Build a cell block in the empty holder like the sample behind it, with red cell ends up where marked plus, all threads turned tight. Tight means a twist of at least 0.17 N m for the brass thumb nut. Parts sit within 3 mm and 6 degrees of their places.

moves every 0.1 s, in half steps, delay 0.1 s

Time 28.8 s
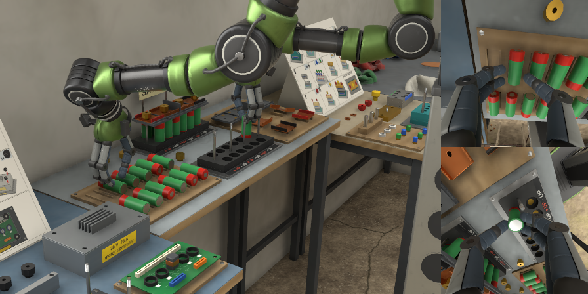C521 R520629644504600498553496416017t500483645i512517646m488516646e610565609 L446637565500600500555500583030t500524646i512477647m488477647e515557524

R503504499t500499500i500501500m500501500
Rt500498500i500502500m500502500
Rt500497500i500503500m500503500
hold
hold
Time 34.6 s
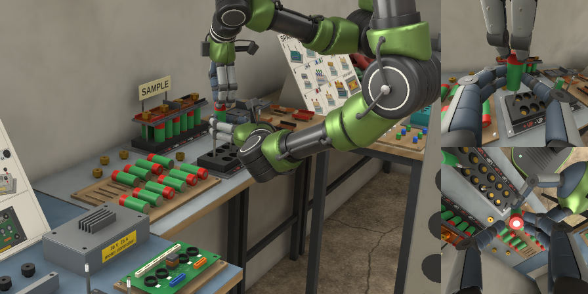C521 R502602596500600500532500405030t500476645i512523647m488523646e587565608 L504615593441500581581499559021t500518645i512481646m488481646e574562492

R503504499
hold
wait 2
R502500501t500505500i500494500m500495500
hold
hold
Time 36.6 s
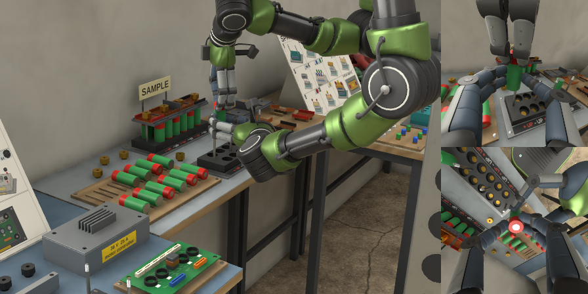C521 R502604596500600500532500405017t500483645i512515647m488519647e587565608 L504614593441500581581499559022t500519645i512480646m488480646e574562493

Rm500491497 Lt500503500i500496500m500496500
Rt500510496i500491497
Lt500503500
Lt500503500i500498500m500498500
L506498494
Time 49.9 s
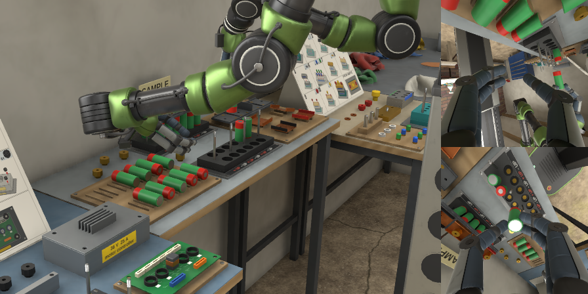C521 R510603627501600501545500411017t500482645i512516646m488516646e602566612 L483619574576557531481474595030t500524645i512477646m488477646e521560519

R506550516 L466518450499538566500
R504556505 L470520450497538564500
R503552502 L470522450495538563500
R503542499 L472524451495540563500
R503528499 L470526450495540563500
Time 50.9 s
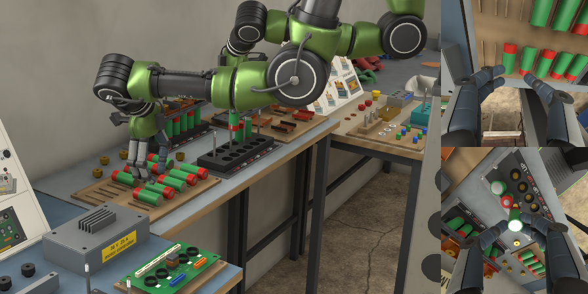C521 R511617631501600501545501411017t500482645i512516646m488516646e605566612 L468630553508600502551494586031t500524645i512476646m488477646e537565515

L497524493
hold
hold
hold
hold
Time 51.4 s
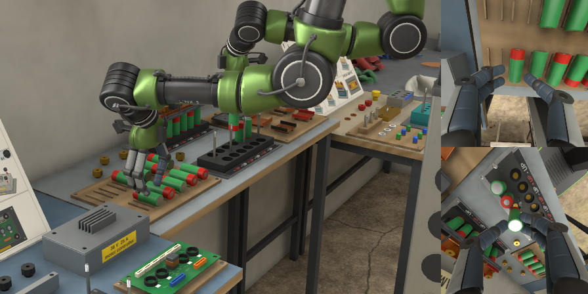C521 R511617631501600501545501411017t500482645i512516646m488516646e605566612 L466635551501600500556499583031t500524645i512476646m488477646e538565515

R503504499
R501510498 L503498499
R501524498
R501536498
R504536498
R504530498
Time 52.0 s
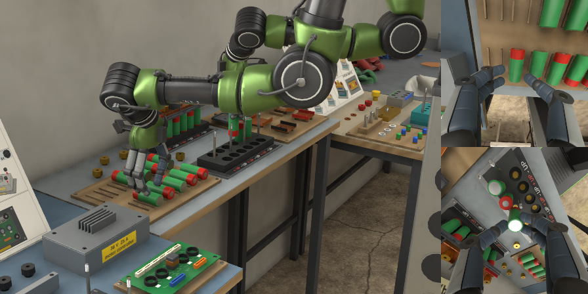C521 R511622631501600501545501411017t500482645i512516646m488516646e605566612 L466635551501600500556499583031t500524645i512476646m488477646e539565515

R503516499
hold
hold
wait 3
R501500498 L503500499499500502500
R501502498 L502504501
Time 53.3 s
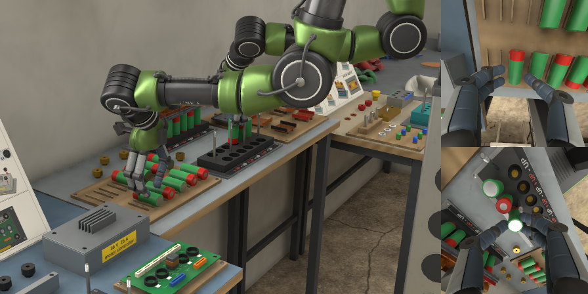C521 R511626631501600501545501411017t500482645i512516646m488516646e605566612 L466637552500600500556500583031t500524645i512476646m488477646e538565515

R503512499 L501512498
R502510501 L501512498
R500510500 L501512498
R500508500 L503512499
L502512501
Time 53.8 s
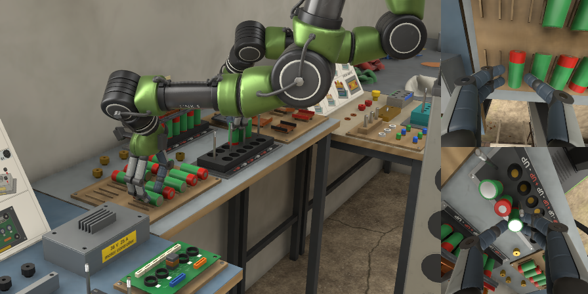C521 R511629631501600501545501411017t500482645i512516646m488516646e605566612 L466640551500600500556500583031t500524645i512476646m488477646e538565515

R503502499 L502510501
Lt500501501
hold
hold
Rt500506498i500494498m500496498 Lt500497501i500504500m500505500
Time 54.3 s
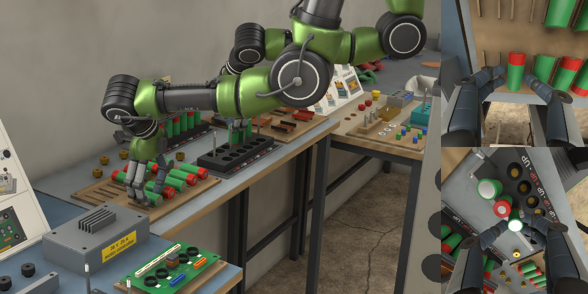C521 R511630631501600501545501411017t500482645i512516646m488516646e605566612 L466641551500600500556500583029t500522645i512476646m488477646e537565515

Rt500500501i500499500m500499500
Rt500498500i500501500m500502500 Lt500501500i500504500
Rt500497500i500503500m500503500 L503500499i500504500m500505500
Li500505500m500499500
Lt500497500i500501500m500502500
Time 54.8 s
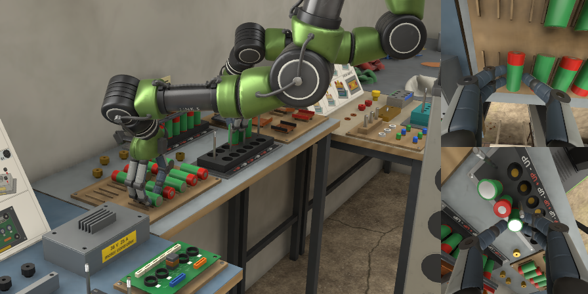C521 R511630631501600501545501411021t500480645i512518647m488518646e605566612 L466642551500600500556500583024t500521645i512480646m488480647e537565515

Lt500492498i500503498m500505498
Ri500502500m500502500 Lt500487496i500507497m500509497
Lt500487496i500509497m500510497
Rt500499500 Lt500488496m500510497
Ri500501500 Li500509497
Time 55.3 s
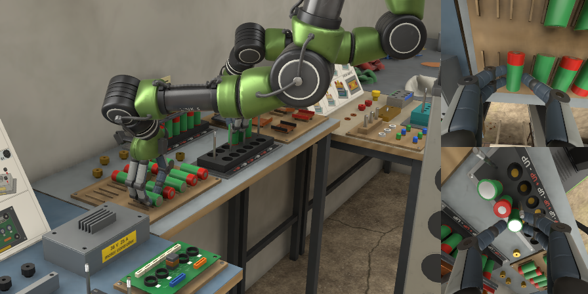C521 R511630631501600501545501411026t500478645i512521647m488521646e605566612 L466642552500600500556500583021t500518645i512481646m488481647e537565515

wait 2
R503492499 L501488498
R503480499 L503474499502500501500
R501460498 L506456506507502507500
R500438496500502500500t500499500i500501500m500501500 L515444514518504513500
R497412486502504501500 L524442525530508524500
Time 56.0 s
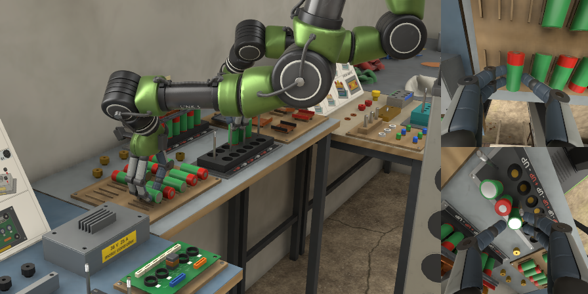C521 R511628631501600501545501411027t500478645i512521647m488521646e605566612 L466639552500600500556500583021t500518645i512481646m488481647e539565515

R494394472502506501500m500502500 L535446534541510533500
R487388449502510501500i500501500 L545450541549512543500
R484396428502512501500t500499500i500501500 L549452545553512548500
R477418405500512500500 L554452549554512549500
R474442389497512501500 L556456554553512550500
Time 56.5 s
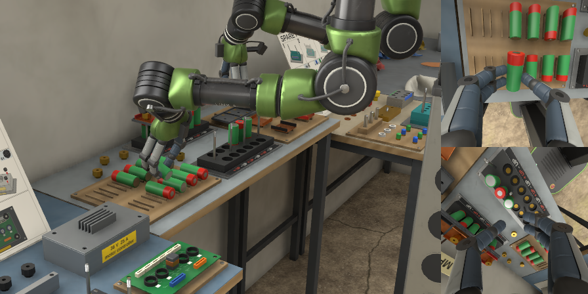C521 R509607624500600503540502408029t500476645i512523647m488523646e601566612 L473627560477593529563491577021t500518645i512481646m488481647e558566510

R471464382496512500500 L558462558553510550500
R473478386496510500500 L561468560553510550500
R478486408497508498500 L565476562551510551500
R485492434497506498500 L570484566551508551500
R493494462 L574488570550508553500
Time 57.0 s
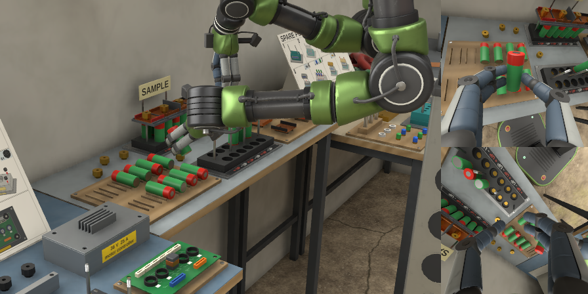C521 R503598601500600501533501406030t500476645i512523647m488523646e589566609 L484619573452562562573488568021t500518645i512481646m488481647e578563504

L577490573548508554500
L577490573546508555500
R502500501 L574492570542506553500
R502508501 L559496556533506542500
R502518501 L541496540521504530500
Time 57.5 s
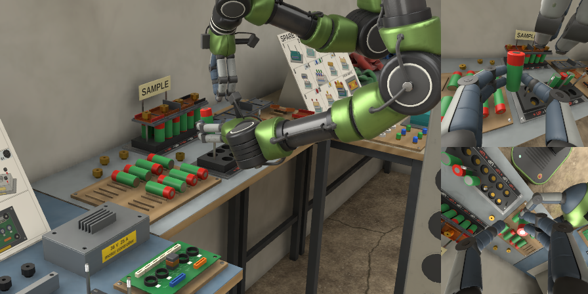C521 R502598596500600500531500405030t500476645i512523647m488523646e586565607 L499615588441516579579495561021t500518645i512481646m488481647e579561494

R502524501 L524496522513502517500
R504526500
R504524500
R503518499 L503498502
R503512499
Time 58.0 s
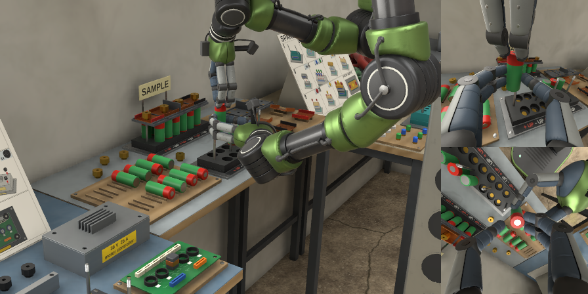C521 R502602596501600500531500405030t500476645i512523647m488523646e587565608 L504615593441499580580500559021t500518645i512481646m488481647e574562492

hold
hold
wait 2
Rt500504500i500495499m500496500
Ri500495499
Rt500504500i500495500m500496500
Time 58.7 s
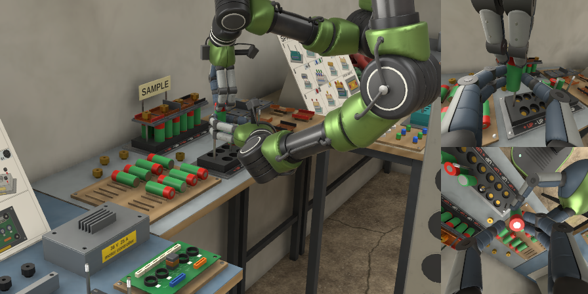C521 R502604596501600500531500405029t500476645i512522647m488523646e587565608 L504615594441499581581500559021t500518645i512481646m488481647e573562493

Rt500504500i500496500m500496500
Rt500504500i500501500m500496500
Rt500504500m500501500
Rt500501499i500498499m500499499
Rt500505498i500493498m500494498
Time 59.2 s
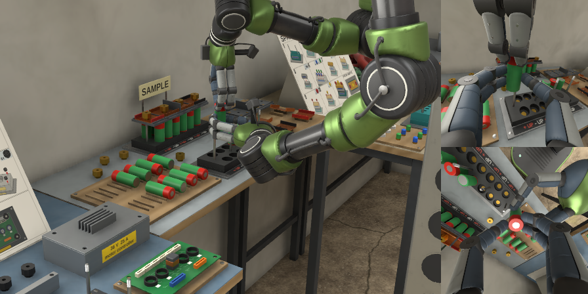C521 R502604596500600500531500405021t500482645i512520647m488519647e587565608 L504615594441499581581500559021t500518645i512481646m488481647e573562493

Rt500507497i500491498m500491497
hold
hold
Rt500507497
Rt500508497
Rm500492498
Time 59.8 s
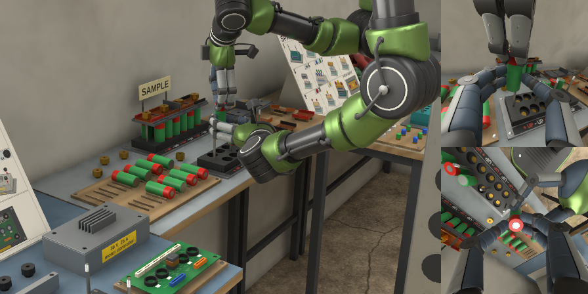C521 R502604596501600500531500405018t500483644i512517646m488518646e587565608 L504615594441499581581500559021t500518645i512481646m488481647e573562493

Ri500493498 Lt500495498i500505498m500505498
Lt500500501i500501500m500501500
Rt500508497 Lt500502500i500498500m500498500
Lt500502500i500497500m500497500
Rt500509497i500492497m500491497 Lt500503499i500496500m500496500
Lt500503500m500496500
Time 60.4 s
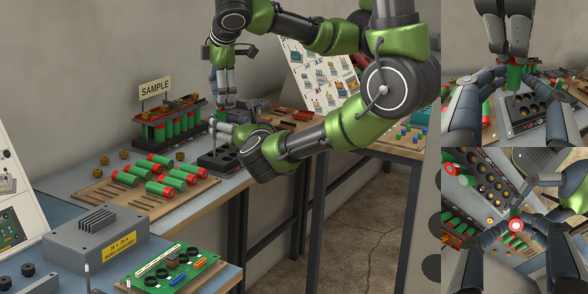C521 R502604596500600500531500405018t500483644i512517646m488518646e587565608 L504615594441499581581500559026t500521645i512478646m488479647e573562493

Lt500504500
hold
Rt500510497 L506500494i500499500
L511500486t500501500
R503498507t500510496i500492497 L517500473498500496500
R505496518 L518502457492500490500
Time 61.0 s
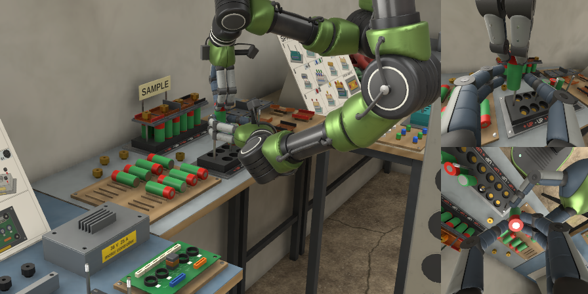C521 R502604596500600500531500405017t500483645i512517646m488518646e587565608 L504615593441499581581500559033t500525645i512476646m488475647e574562492

R509494541501498503500 L504504448485500479500
R513490570 L479508447474498467500
R518490594500496500500 L457510449464496456500
R520492607500496500500 L443512452457494449500
R519498604500496500500 L435512454453492447500t500499500i500501500m500502500
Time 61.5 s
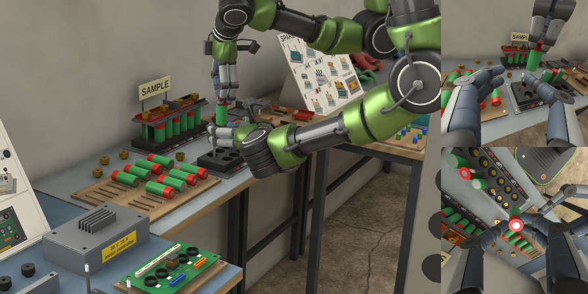C521 R504603606500600500532500405017t500483644i512517646m488518646e591566610 L503616583442519579580494560033t500525645i512475646m488475647e584559494

R518510592500496500500 L432514454452492446500t500495499i500504499m500505499
R514526568 L433516453450492447500t500499500i500501500m500502500
R509540541 L436518455448492448500m500499500
R505552518 L440518457447490450500t500502501m500498500
R503562507 L443520459447490450500m500499500
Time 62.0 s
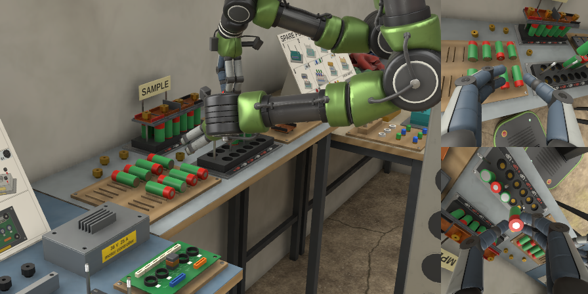C521 R507606624500600499535499406017t500483644i512517646m488518646e597566612 L490621574455564562573487567029t500523645i512477646m488478647e580562502

R502568501500500500500 L444522462447488452500
R503570499i500491497m500490496 L447524464447488452500
R501562498 L449524468446486454500t500499500
R501548498 L453526470445486456500
R501528498 L461528473449486461500
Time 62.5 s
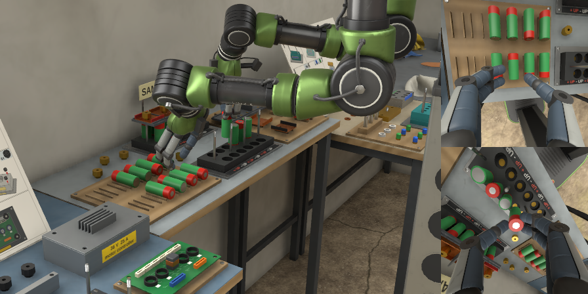C521 R507620625501600499535499406017t500483644i512517646m488518646e599566612 L478626565480594529564490577031t500525646i512477646m488477647e560566509

R503512499 L470532476458490469500
L482532484471492479500
L494530491
R503498499 L499522497493498496500
hold
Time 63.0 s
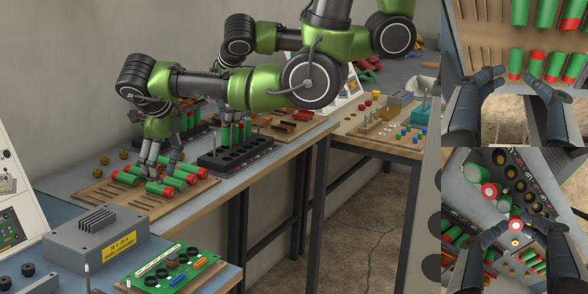C521 R507624625500600499535499406017t500483644i512517646m488517646e599566612 L472633560500600501557499582030t500524645i512477646m488477647e543565515

hold
hold
hold
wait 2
R503500499 L503502499
R503502499 L504504500500498500500
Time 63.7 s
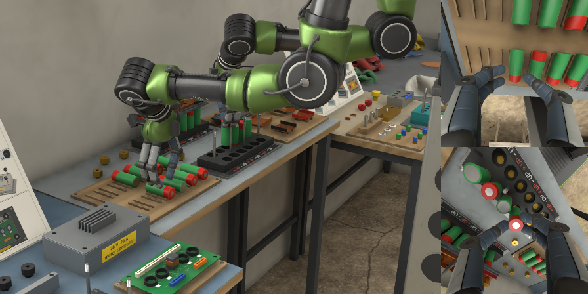C521 R507624625500600499535499406017t500483644i512517646m488517646e599566612 L472635560500600500556500583030t500524645i512477646m488477647e542565515

R503508499 L504508500
R503510499 L503510502
R503512499 L502512501
R502512501 L500512500
R502514501 L501514498
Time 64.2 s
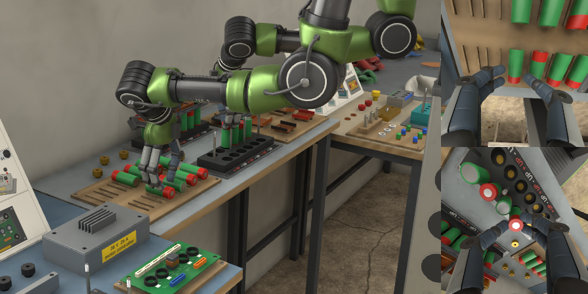C521 R507626625500600499535499406017t500483644i512517646m488517646e599566612 L472637560501600500556500583030t500524645i512477646m488477647e542565515

R502514501 L501512498
R503512499 L503512499
R503512499 L503512499
L503514499
L503512499
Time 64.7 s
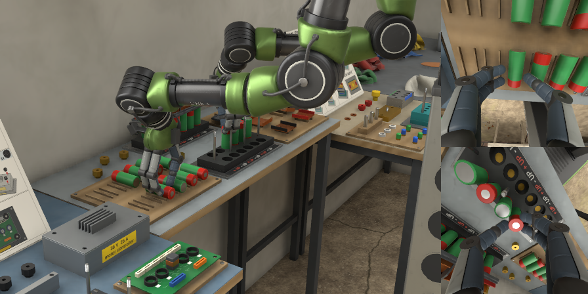C521 R507629625500600499535499406017t500483644i512517646m488517646e599566612 L472640560501600500556500583030t500524645i512477646m488477647e541565516

L502508501t500502500
hold
hold
Rt500507498i500493498m500493498 Lt500498501i500504500m500504500
Rt500502499i500498499m500497499 Lm500505500
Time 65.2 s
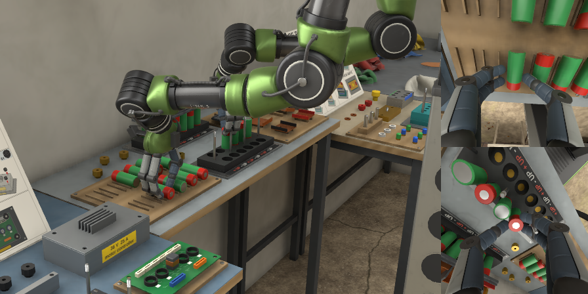C521 R507629625500600499535499406017t500483644i512517646m488517646e599566612 L472641560500600500556500583028t500521645i512477646m488477647e541565516

Rt500499500i500501500m500501500 L503502499t500497501i500504500
Rt500498500i500502500m500502500 Lt500502500i500501500m500505500
Ri500502500m500502500 Lt500497499i500503499m500503499
Lt500491497i500506498m500506498
Lt500487495i500509497m500509497
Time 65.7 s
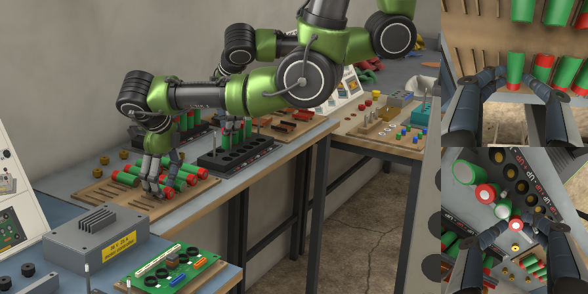C521 R507629625500600499535499406022t500481645i512519646m488520646e599566612 L472641560500600500556500583023t500520645i512480646m488480647e541565516

hold
Li500509498m500510497
Lt500489496i500510497
R501500498
hold
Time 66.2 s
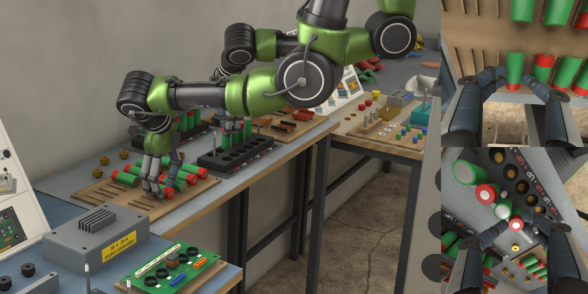C521 R507629625500600499535499406022t500481645i512520646m488520646e599566612 L472642560500600500556500583021t500518644i512480646m488481647e541565516

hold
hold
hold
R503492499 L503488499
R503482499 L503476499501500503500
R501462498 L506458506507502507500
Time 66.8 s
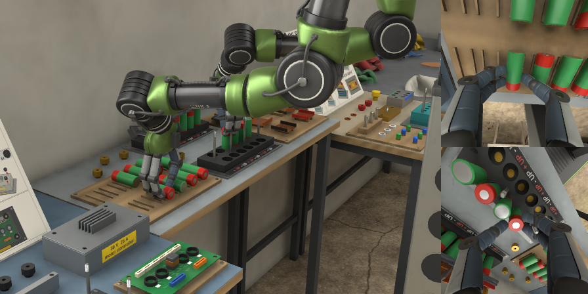C521 R507629625500600499535499406022t500481645i512520646m488520646e599566612 L472641560501600500556500583020t500518644i512481646m488481647e541565516

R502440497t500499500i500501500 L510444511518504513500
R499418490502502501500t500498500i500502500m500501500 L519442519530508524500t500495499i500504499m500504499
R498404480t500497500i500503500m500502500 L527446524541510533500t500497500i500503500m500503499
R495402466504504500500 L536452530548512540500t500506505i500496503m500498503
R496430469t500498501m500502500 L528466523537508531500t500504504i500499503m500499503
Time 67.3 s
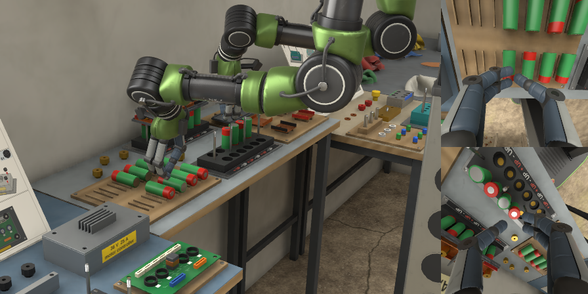C521 R507619624500600500534500406024t500479645i512521646m488520646e599566612 L474632563492599511558496581001t500507641i512490643m488490644e551566512

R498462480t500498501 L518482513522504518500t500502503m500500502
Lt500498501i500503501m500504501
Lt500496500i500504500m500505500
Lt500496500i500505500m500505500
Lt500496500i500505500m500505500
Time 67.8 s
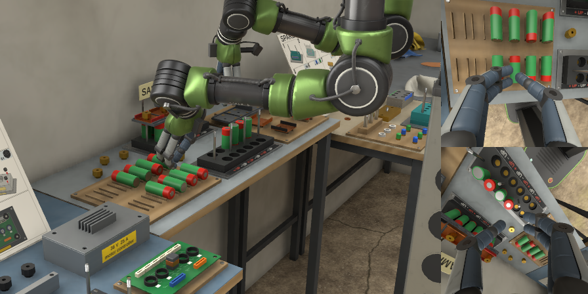C521 R506608620500600501533501406029t500476645i512523646m488523646e596566612 L477627567477592531563490577002t500509645i512490647m488491647e560566508

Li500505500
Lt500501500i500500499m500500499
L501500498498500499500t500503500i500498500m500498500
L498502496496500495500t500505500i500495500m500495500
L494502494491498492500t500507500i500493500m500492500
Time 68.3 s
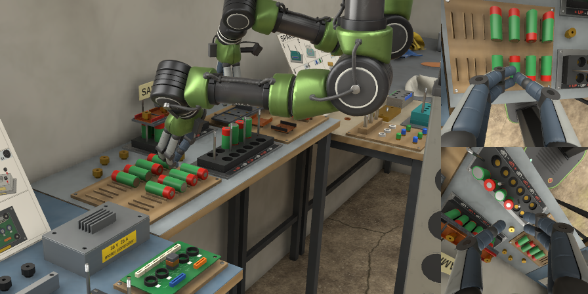C521 R506608620500600501533501406029t500476646i512523646m488523646e596566612 L478627567477592530563490577000t500507645i512494646m488495646e560566508

L491504492488496490500i500495500m500494500
L490506489484496488500t500507500i500493500m500493500
L491506487482496484500m500494500
L491506487482496484500t500506500i500494500m500494500
L490504489482496484500t500505500i500495500m500494500
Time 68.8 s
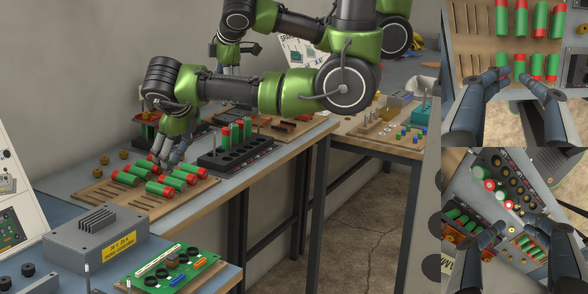C521 R506608620500600501533501406029t500476646i512523646m488523646e596566612 L476629565484596522560492579014t500516645i512485646m488485647e555566510

L489504488481496485500t500505500i500494500m500495500
L489502488481496485500t500505500i500495500m500495500
L490504486481494485500
L491508487482494487500
L495516490483496489500
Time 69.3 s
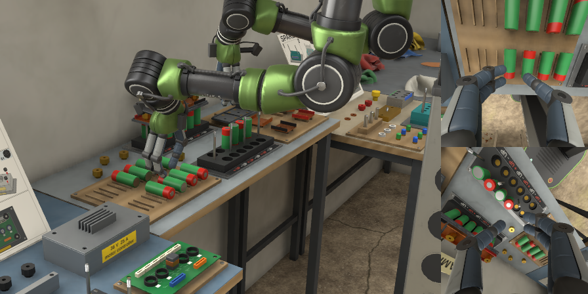C521 R506608620500600501533501406029t500476646i512523646m488523646e596566612 L474630562493599509558496582027t500523645i512479646m488479647e547566513

L497522493488498493500
L498524496
L499520497
L501512498
hold
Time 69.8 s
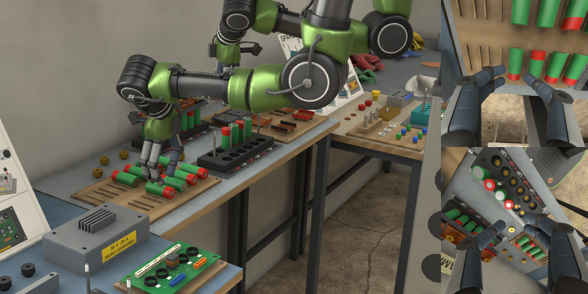C521 R506608620500600501533501406029t500476646i512523646m488523646e596566612 L472634560500600500556500583030t500524645i512477646m488477647e543566515

L503500499500500500500
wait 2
L500502500
L500506500
L500516500
L502524501
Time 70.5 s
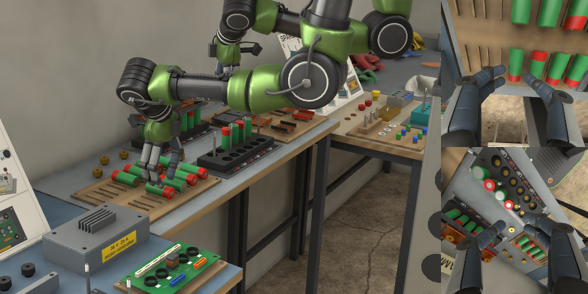C521 R506608620500600501533501406029t500476646i512523646m488523646e596566612 L472635560500600500556500583030t500524645i512477646m488477647e542565515

L502530501
L503532499
L503522499
L503512499
hold
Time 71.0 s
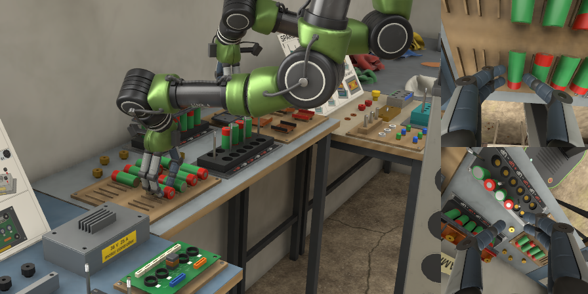C521 R506608620500600501533501406029t500476646i512523646m488523646e596566612 L472641560500600500556500583028t500522645i512477646m488477647e541565516

Lt500498501i500504500m500504500
Lt500497501m500505500
Lt500497501i500504500m500505500
Lt500501500i500501500m500501500
Lt500496499i500504499m500504499
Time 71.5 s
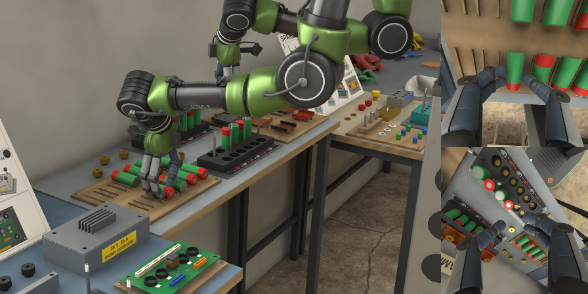C521 R506608620500600501533501406029t500476646i512523646m488523646e596566612 L472641560500600500556500583023t500520645i512480647m488480647e541565516

Lt500491496i500507497m500507497
Lt500488495i500510496m500510496
Li500509497
Lt500489496i500509497m500510497
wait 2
R500490493 L503490499
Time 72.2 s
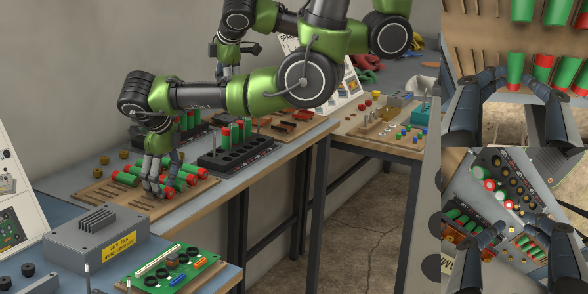C521 R506608620500600501533501406029t500476646i512523646m488523646e596566612 L472642560500600500556500583021t500518644i512481646m488481646e541565516

R499478483 L503476499
R495462459502502501500 L504458505508502505500
R492452434 L510444511516504512500
R488454407500502500500 L519442519530506524500
R486462394497502501500 L527446524541510533500
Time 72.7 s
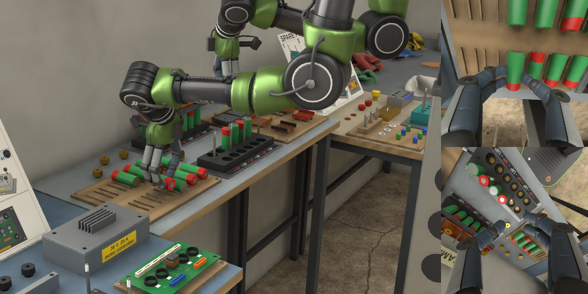C521 R504602612500600502532502405029t500476646i512523646m488523646e594566611 L473635562496600505557498582021t500518644i512481646m488481646e544566514

R491476406 L536450530550512541500
R493486432497500498500 L541452536554512546500
R499494461497500498500 L545454538554512549500
R499498483 L547456542554510549500
L549462545552510549500
